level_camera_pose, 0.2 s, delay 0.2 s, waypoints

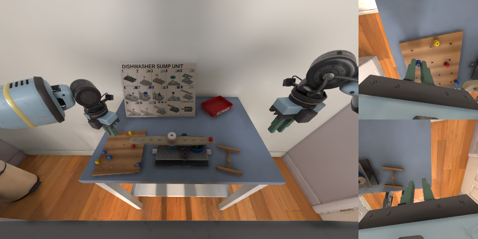R 342 325 269, 0 100 0, 99 0 11, 21. L -298 425 327, 0 100 0, 94 0 -34, 14. Base. Head 0 46. Camera 488, 0 72 69, 100 0 0
R586581317500600500599500511021 L425606332500600500594500466014 B500500500 E500500

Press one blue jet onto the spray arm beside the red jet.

R586581317499600500599501511021 L460591326500600500594500466008 B501500499 E497495
